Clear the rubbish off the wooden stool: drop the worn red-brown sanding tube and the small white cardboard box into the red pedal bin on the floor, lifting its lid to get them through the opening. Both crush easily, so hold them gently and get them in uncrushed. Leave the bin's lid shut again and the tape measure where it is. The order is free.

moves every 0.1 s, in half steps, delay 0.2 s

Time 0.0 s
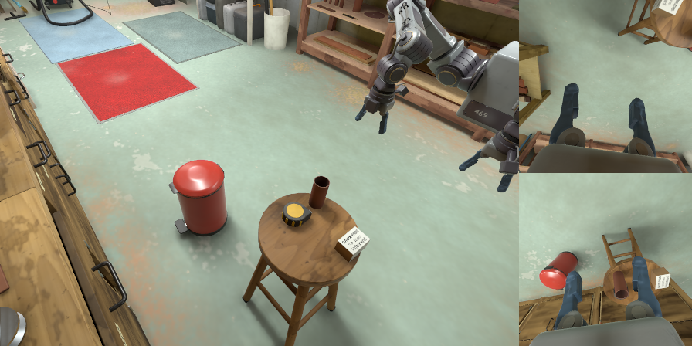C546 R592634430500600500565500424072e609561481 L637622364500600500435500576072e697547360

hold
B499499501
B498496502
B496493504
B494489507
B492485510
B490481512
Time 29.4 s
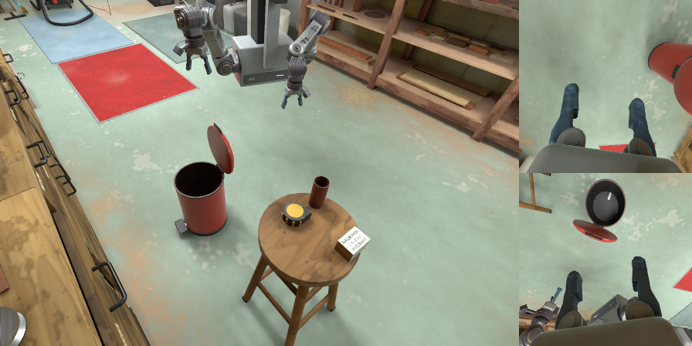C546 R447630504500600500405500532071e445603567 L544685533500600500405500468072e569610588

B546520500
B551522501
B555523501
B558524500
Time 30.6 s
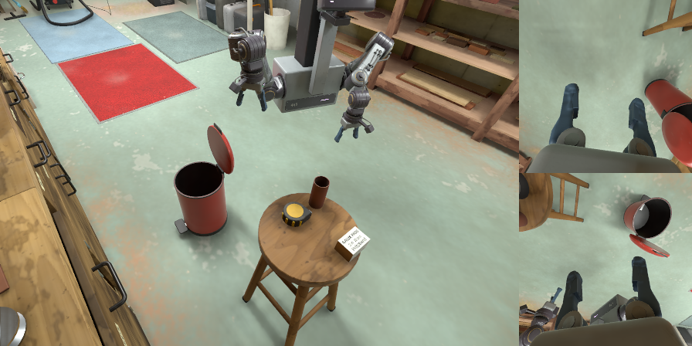C546 R500630444500600500405500532071e497603509 L598685473500600500405500468072e621610530

B562526500
B559525500
B556524500
B553522501
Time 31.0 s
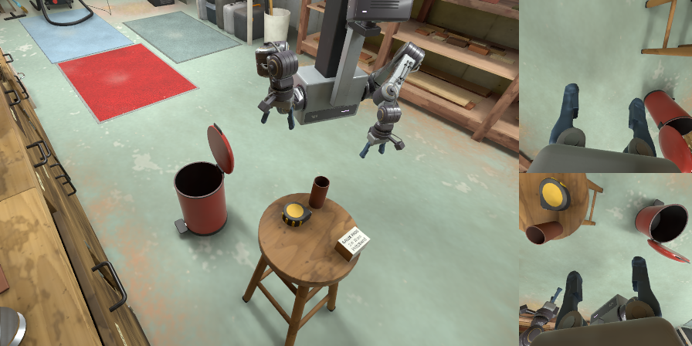C546 R520630421500600500405500532071e518603486 L618685451500600500405500468072e641610507

B549520501
B544519500
B539517500
R500500502 B533514500
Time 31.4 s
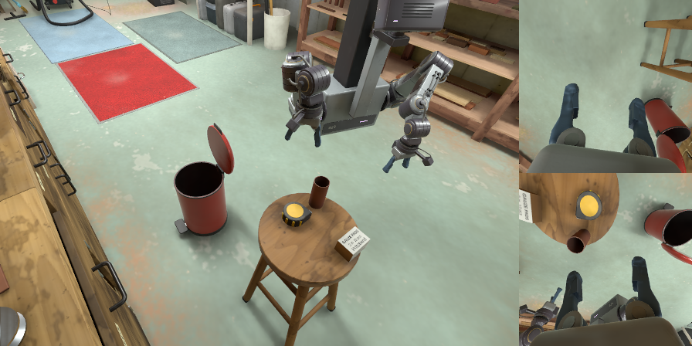C546 R537630403500600500405500531071e534603467 L635685432500600500405500468072e658610488

B527511500
B521509500
B516507500
B509504500
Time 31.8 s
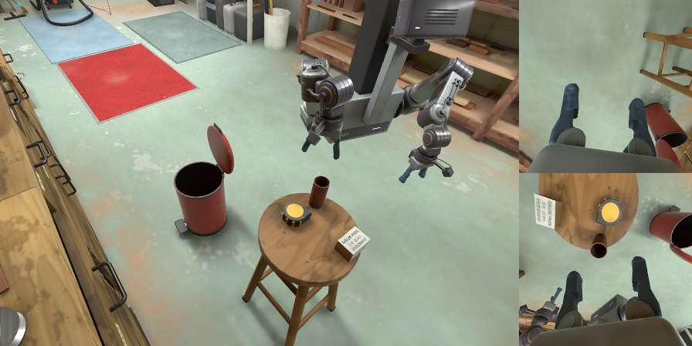C546 R547630391500600500405500531071e545603454 L644685421500600500405500468072e669610476

hold
hold
hold
hold
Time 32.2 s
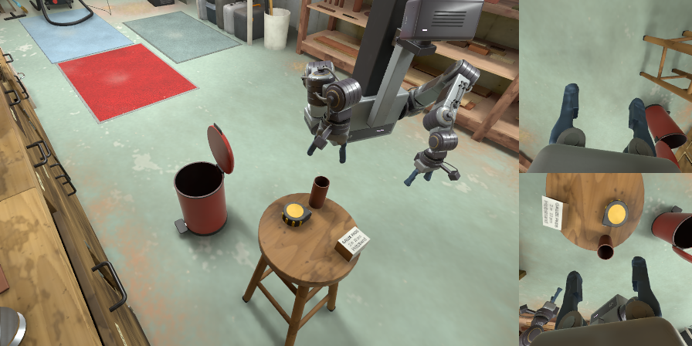C546 R549630389500600500405500531071e549603451 L647685418500600500405500468072e672610473

hold
hold
hold
E497499
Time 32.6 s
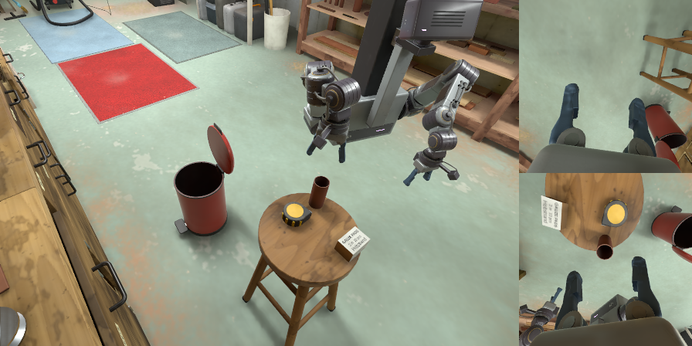C546 R549630389500600500405500531071e549603451 L647685419500600500405500468072e672610473

E481494
E453485
E420475
E390465
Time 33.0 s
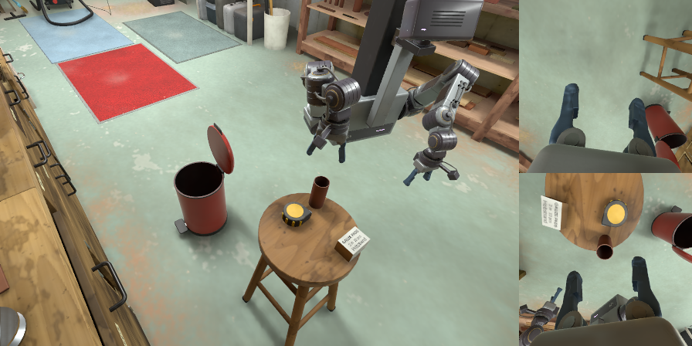C546 R549630389500600500405500531071e549603451 L647685419500600500405500468072e672610473

E367458
E353454
E351453
E361456
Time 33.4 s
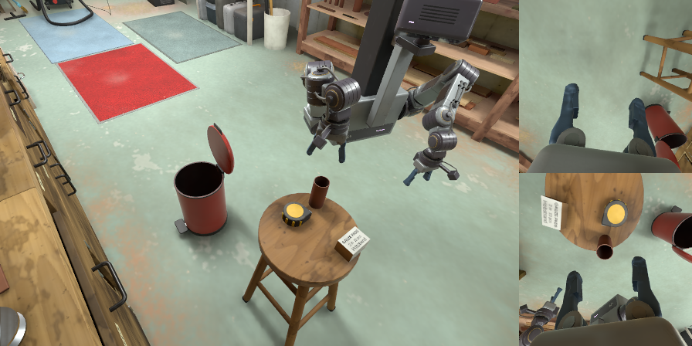C546 R549630389500600500405500531071e549603451 L647685419500600500405500468072e672610473

E381462
E410471
E445482
hold
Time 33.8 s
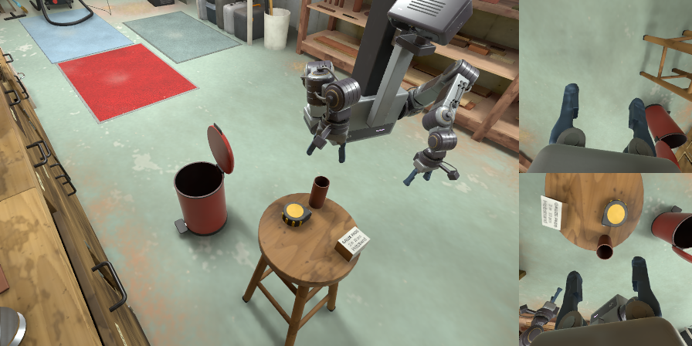C546 R549630389500600500405500531071e549603451 L647685419500600500405500468072e672610473

hold
hold
hold
hold
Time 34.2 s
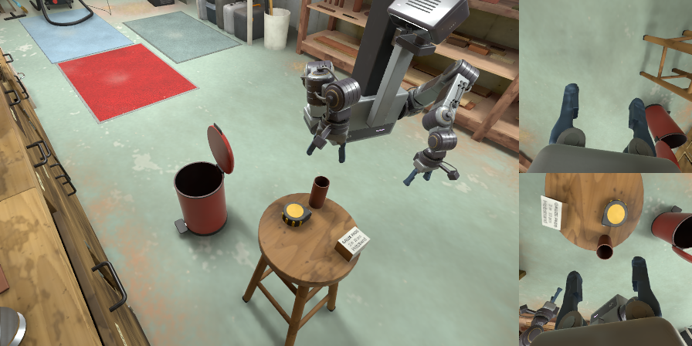C546 R549630389500600500405500531071e549603451 L647685419500600500405500468072e672610473

hold
R503514499502500501500
R505530498503498503500
R510556498504498506500
R514578504504496506500
R517590516504498502500
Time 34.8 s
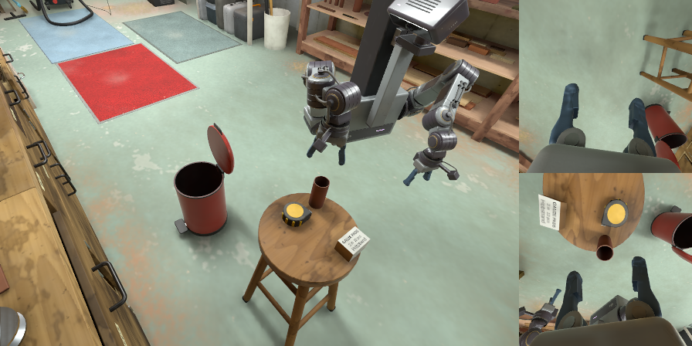C546 R549632389499600500405499531071e549603451 L647685419500600500405500468072e672610473

R517592527503500499500
R516574533500504496500
R515554532496506494500
R511534524
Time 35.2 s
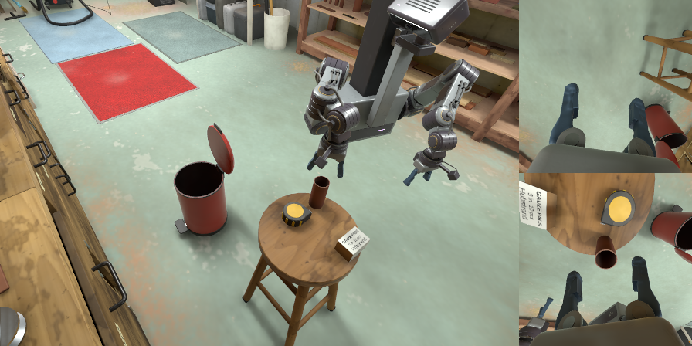C546 R552648391497600503405496530071e559602452 L647685419500600500405500468072e672610473

R508520517495504496500
R505510509
hold
R501500503500500500500
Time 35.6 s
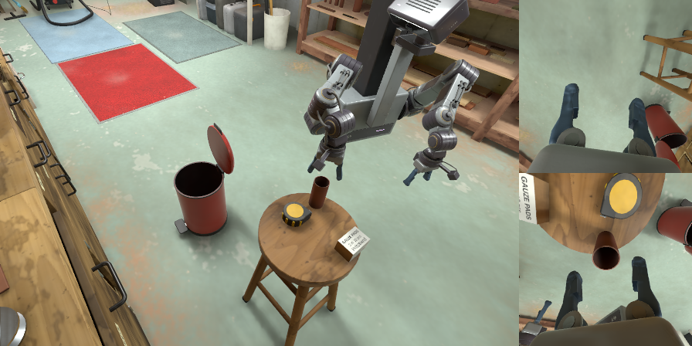C546 R554654395500600500405500533071e568601454 L647685419500600500405500468072e672610473

hold
hold
R500516500
R500530500
R500546500
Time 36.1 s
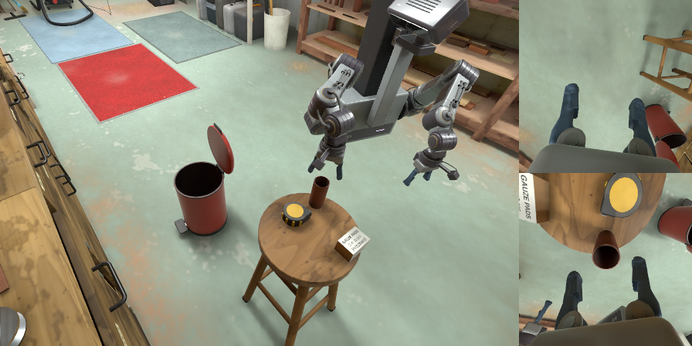C546 R554654396500600500405500533071e570601455 L647685419500600500405500468072e672610473

R500552500501500503500
R499552502
R500546500
R500534500
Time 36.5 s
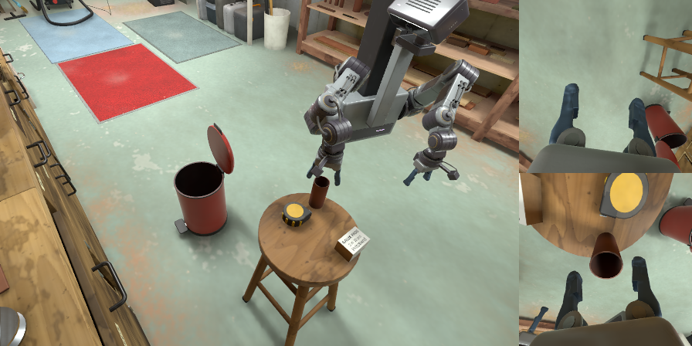C546 R554660396500600500405500533071e574602453 L647685419500600500405500468072e672610473

R500524500
R500514500
hold
hold
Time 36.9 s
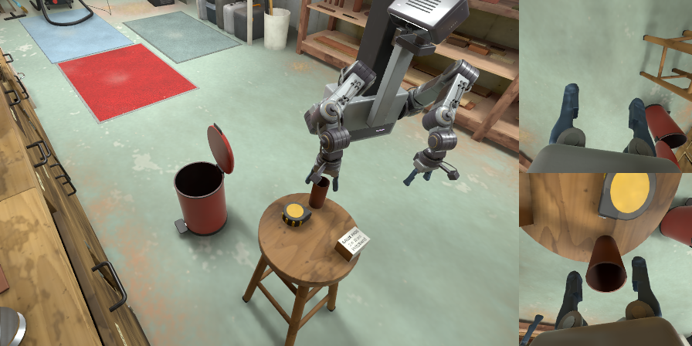C546 R554667396499600500405499533071e579604450 L647685419500600500405500468072e672610473

hold
R500500500500500500477
hold
hold
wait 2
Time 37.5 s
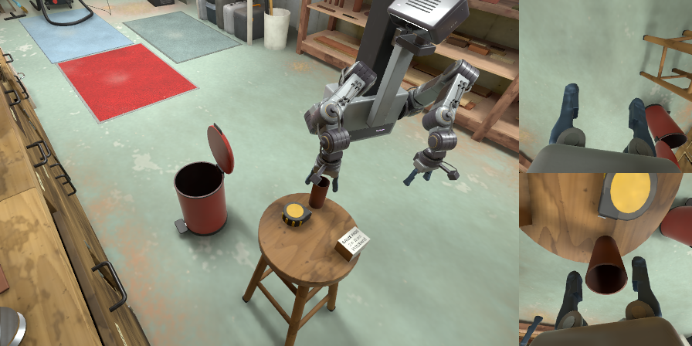C546 R554668396499600500405499533070e579605450 L647685419500600500405500468072e672610473

hold
hold
hold
hold
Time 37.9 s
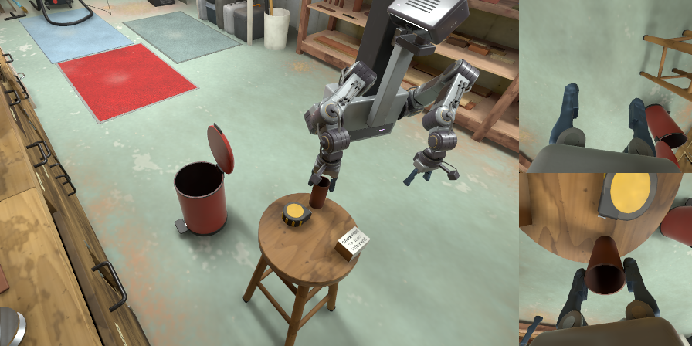C546 R554668396499600500405499533050e579605450 L647685419500600500405500468072e672610473

hold
R500494500
R500482500
R500464500
R500448500
R498442499
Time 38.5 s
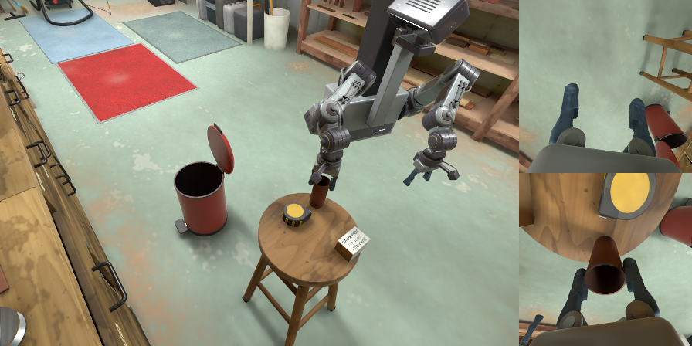C546 R554666396499600500405499533049e579604451 L647685419500600500405500468072e672610473

R498446499
R498458499
R500470500
R500482500
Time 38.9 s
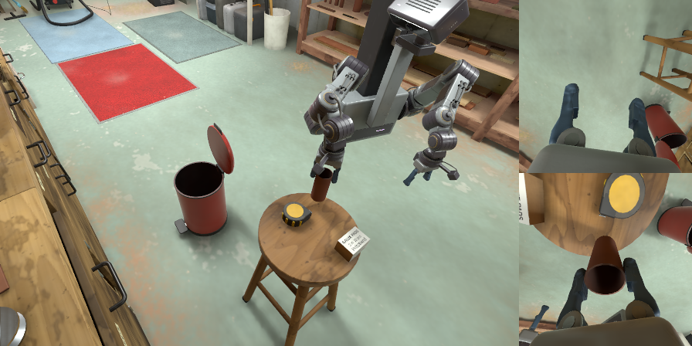C546 R554657396499600500406499533049e573602453 L647685419500600500405500468072e672610473

hold
hold
hold
R485504511500504500500
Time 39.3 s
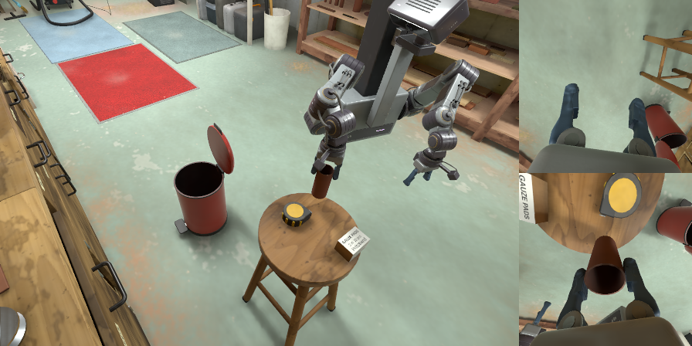C546 R554654396499600500405499533049e570601455 L647685419500600500405500468072e672610473

R466510525501510503500
R440520544501520507500
R417528558502526512500
R401536569503532514500
R393542574504534517500e543516486
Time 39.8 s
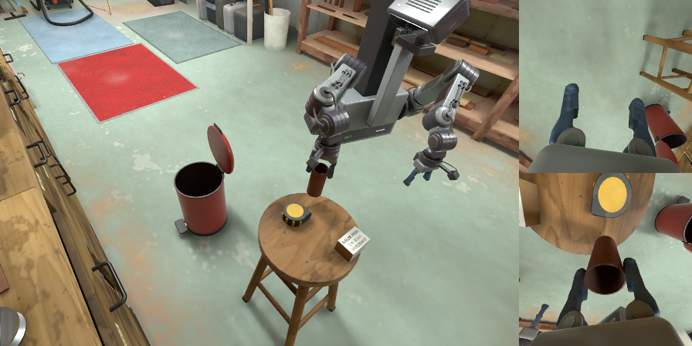C546 R551655398499600501407498536049e572601455 L647685419500600500405500468072e672610473

R389548577504536517500e533520473
R387552576504536517500
R387554576504536517500
R388558574504534517500
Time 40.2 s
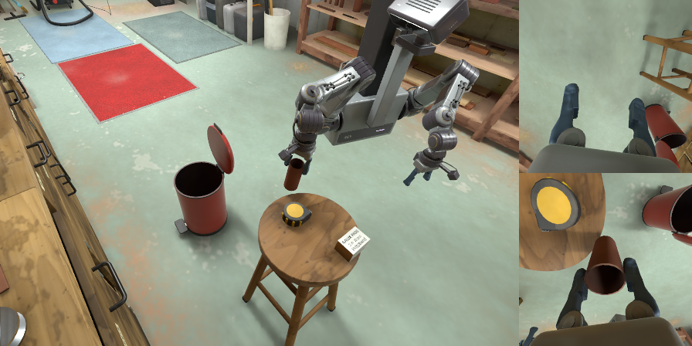C546 R532663411491600503416491554049e579603453 L647685419500600500405500468072e672610473

R388562574504534517500
R390564575504534517500
R391566573505532515500
R392568571505532515500
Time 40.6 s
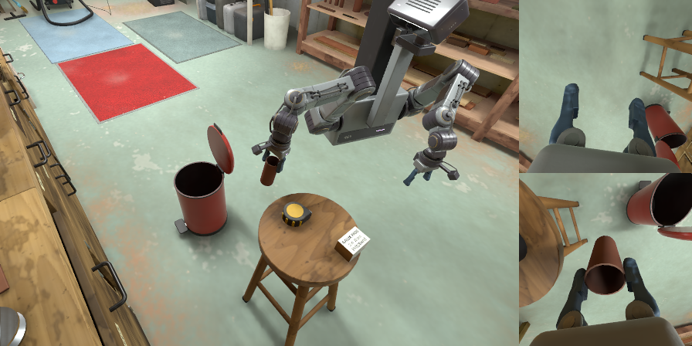C546 R514672423484598507430484570049e577607445 L647685419500600500405500468072e672610473

R392570571505532515500
R392572570504532517500
R394574570502532516500
R394574570502532516500
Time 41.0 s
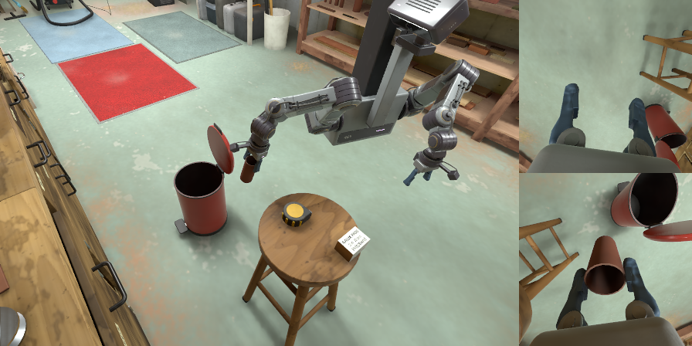C546 R496684435479597513446478581049e565611436 L647685419500600500405500468072e672610473

R397576569503532514500
R397576569505532515500
R398578567503532514500
R398580567502532516500
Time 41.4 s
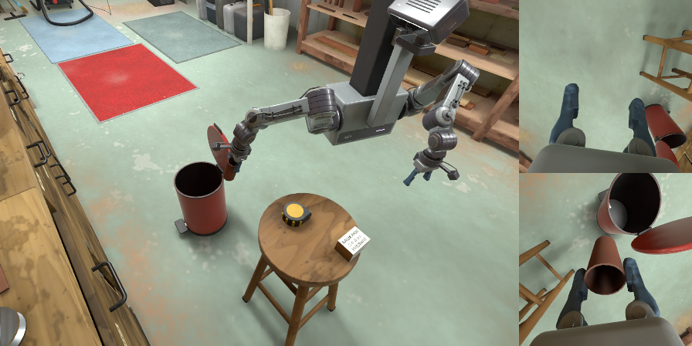C546 R480694445475595518461473588049e547617432 L647685419500600500405500468072e672610473

R399582568502532516500
R399582568502532516500
R399580568503532514500
R401582569503532514500
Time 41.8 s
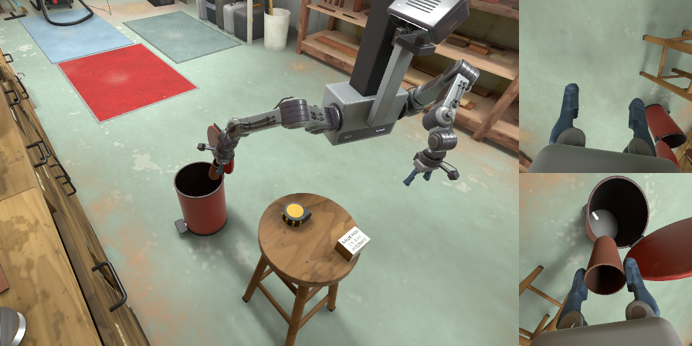C546 R461709457471592525483469594049e528627433 L647685419500600500405500468072e672610473

R405582564503530514500
R416584560503528514500
R437590545502520512500
R461596531
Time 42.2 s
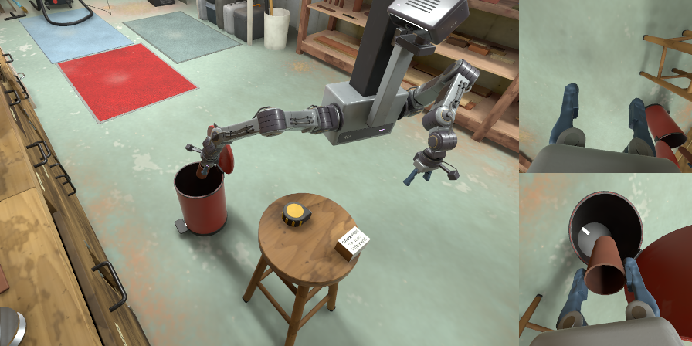C546 R444723469470590533503467594049e512641440 L647685419500600500405500468072e672610473

R479600519
R486602513
R489596511
R492584509
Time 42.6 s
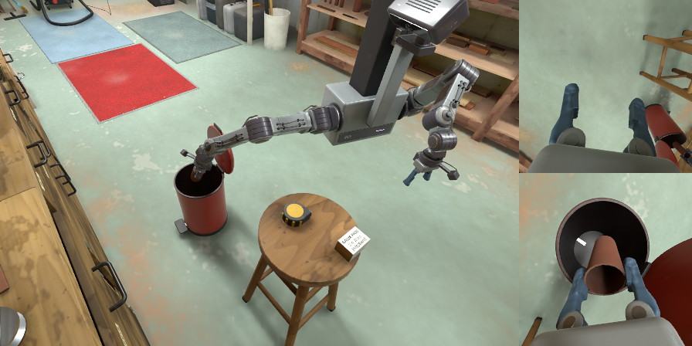C546 R436736475470588536512466593049e504655448 L647685419500600500405500468072e672610473

R494562508
R496542505
hold
R500510500499500502523
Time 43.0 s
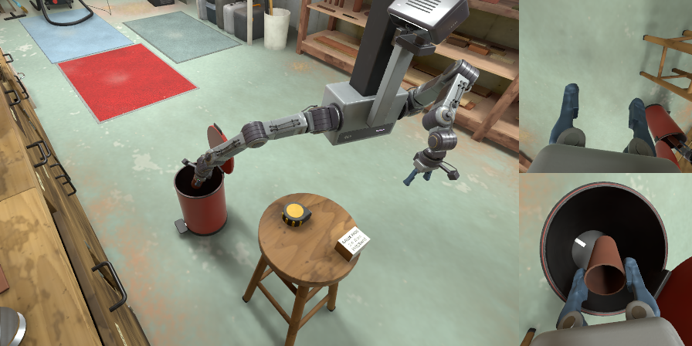C546 R435753477469588536512466593049e500665455 L647685419500600500405500468072e672610473

hold
R500500500
hold
hold
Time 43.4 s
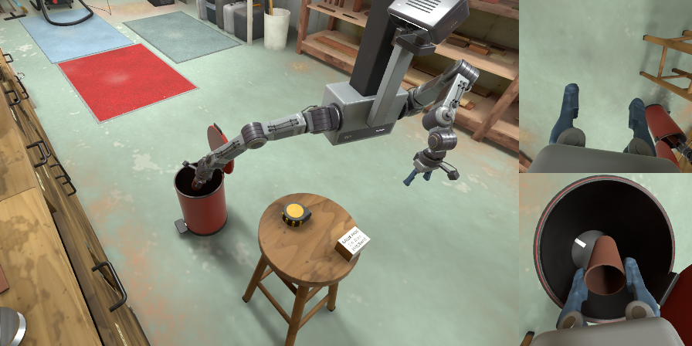C546 R434755477469588536513466593049e500668457 L647685419500600500405500468072e672610473

hold
hold
hold
hold
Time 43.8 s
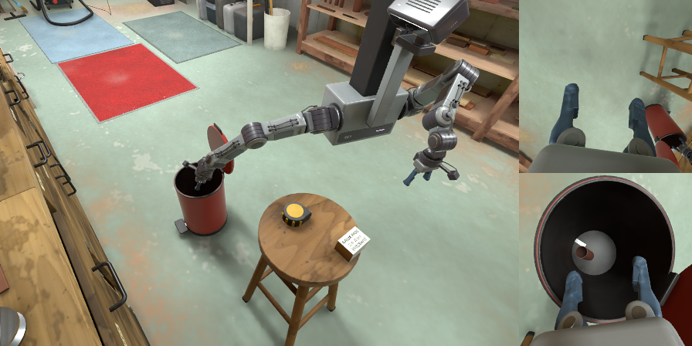C546 R434755477468588536513466593072e500668457 L647685419500600500405500468072e672610473

hold
hold
hold
hold
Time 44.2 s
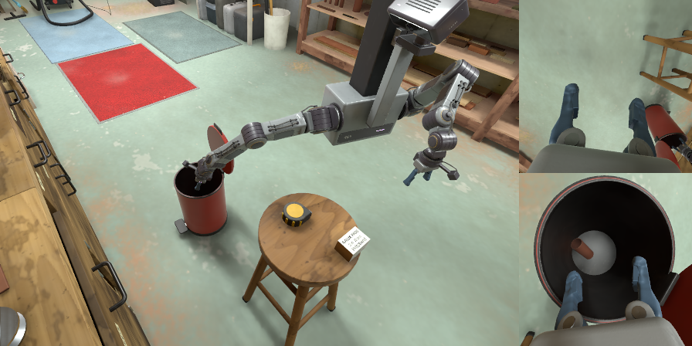C546 R434755477468588536513466593072e500668457 L647685419500600500405500468072e672610473

hold
hold
hold
hold
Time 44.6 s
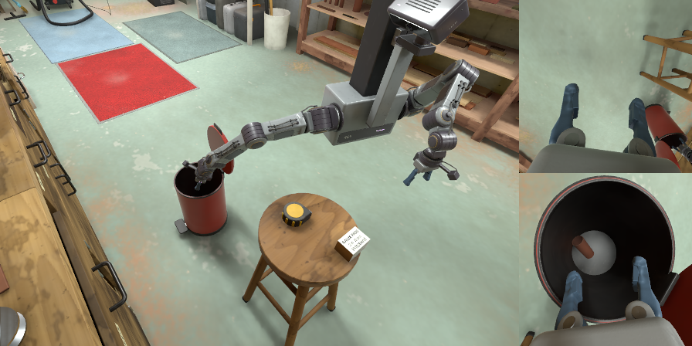C546 R434755477468588536513466593072e500668457 L647685419500600500405500468072e672610473

hold
hold
hold
hold
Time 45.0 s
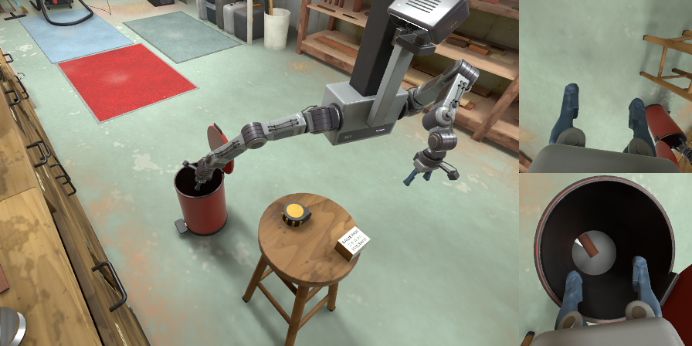C546 R434755477469588536513466593072e500668457 L647685419500600500405500468072e672610473

hold
hold
hold
hold
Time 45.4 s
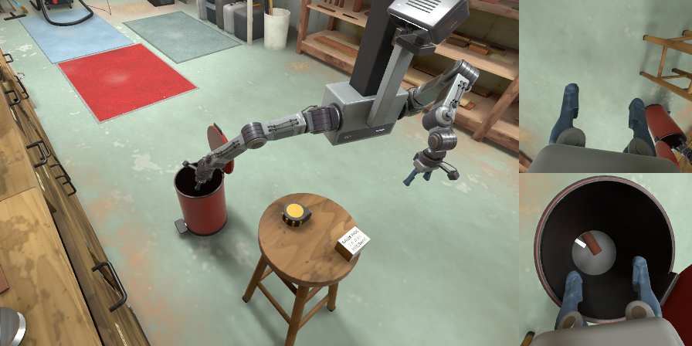C546 R434755477469588536513466593072e500668457 L647685419500600500405500468072e672610473

hold
hold
hold
R502482494
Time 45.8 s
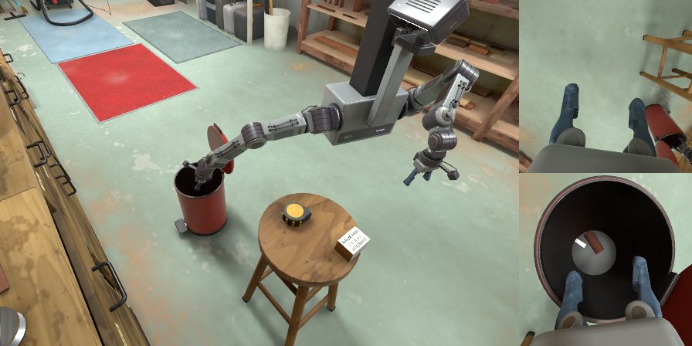C546 R434755477469588536513466593072e500668457 L647685419500600500405500468072e672610473

R507460490
R514428482500498500500
R527406477500496500500e530414439
R552398470497488501500e547394429
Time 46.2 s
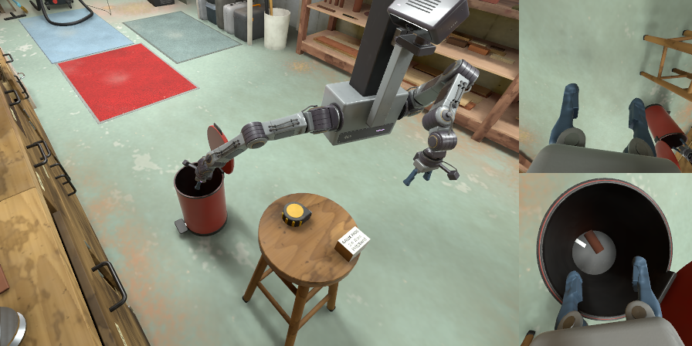C546 R434754477468588536513466593072e500665455 L647685419500600500405500468072e672610473

R576400465492480503500e563386429
R592406457492476503500e577388431
R600410449492474503500e587394439
R599412440493472501500
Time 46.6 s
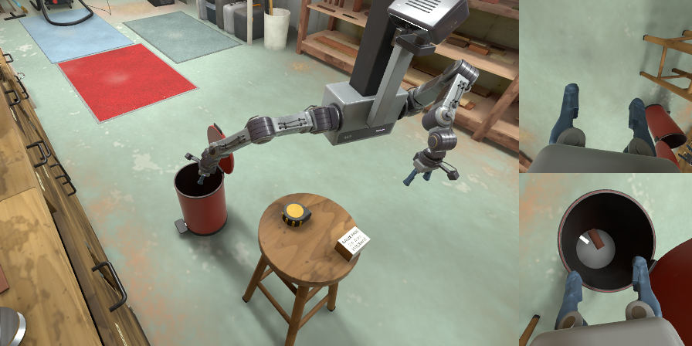C546 R442737471465588532507468594072e507649443 L647685419500600500405500468072e672611473

R597412435494472500500
R593412429496474498500
R590414425496476498500
R590416421497478497500
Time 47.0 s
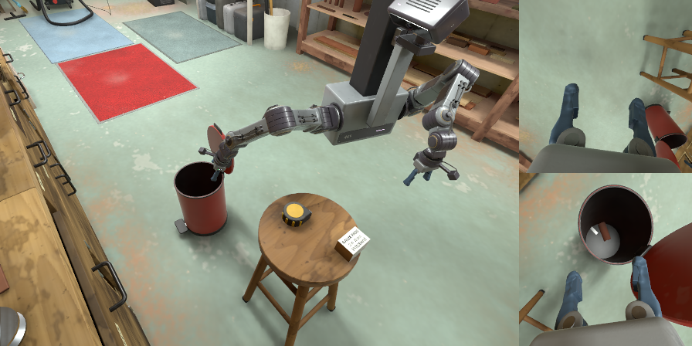C546 R458722462459588522492472596072e523632433 L647685419500600500405500468072e672610473

R589416418497480497500
R588418416498480495500
R587418413498480495500
R585420412499480493500
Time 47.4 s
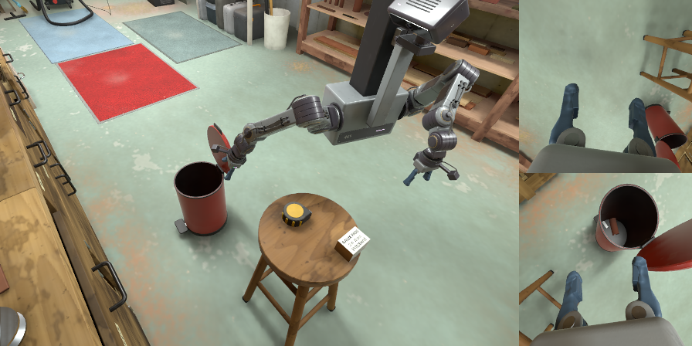C546 R473707449456589515480474595072e543620430 L647685419500600500405500468072e672610473

R586422410499482493500
R585426408499484491500
R585428406499484491500
R588430405499484491500
